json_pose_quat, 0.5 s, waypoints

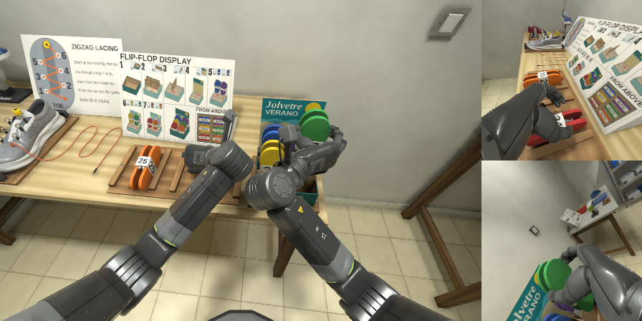R 486 -178 1105, 98 -11 -19, -11 -99 0, 64, tips 17 7 125, 23 85 126, 6 87 125, -10 43 56, -22 41 51. L 547 106 962, 66 -7 -75, -11 -99 0, 48, tips 15 -15 125, 24 -78 125, 6 -78 125, -10 -40 66, -21 -39 59. Base. Head 0 48. Camera 73 -1 1463, 67 0 -75, 0 -100 0
{"right": {"position": [0.486, -0.178, 1.105], "rotation": [0.036, 0.769, -0.042, 0.637], "gripper": 0.064, "thumb": [0.017, 0.007, 0.125], "index": [0.023, 0.085, 0.126], "middle": [0.006, 0.087, 0.125], "ring": [-0.010, 0.043, 0.056], "little": [-0.022, 0.041, 0.051]}, "left": {"position": [0.547, 0.106, 0.962], "rotation": [0.019, 0.934, -0.054, 0.353], "gripper": 0.048, "thumb": [0.015, -0.015, 0.125], "index": [0.024, -0.078, 0.125], "middle": [0.006, -0.078, 0.125], "ring": [-0.010, -0.040, 0.066], "little": [-0.021, -0.039, 0.059]}, "base": [0.000, 0.000, 0.000], "head": [0.000, 0.837]}

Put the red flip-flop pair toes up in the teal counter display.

{"right": {"position": [0.485, -0.177, 1.105], "rotation": [0.035, 0.769, -0.042, 0.637], "gripper": 0.049, "thumb": [0.017, 0.023, 0.124], "index": [0.023, 0.079, 0.126], "middle": [0.006, 0.077, 0.124], "little": [-0.021, 0.040, 0.052]}, "left": {"position": [0.546, 0.108, 0.955], "rotation": [0.020, 0.933, -0.054, 0.354], "gripper": 0.047, "little": [-0.022, -0.039, 0.058]}}
